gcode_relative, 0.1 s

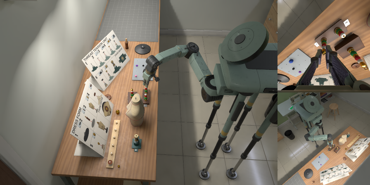R 666 -132 116, 16 -13 -98, 62 79 0, 11. Base. Camera 614 1053 1360, 6 -66 -75, -100 -7 -2

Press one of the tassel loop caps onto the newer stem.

G91 G1 X0.2 Y-0.3 Z-1.8 A0.0 B0.0 C0.0 S0.0
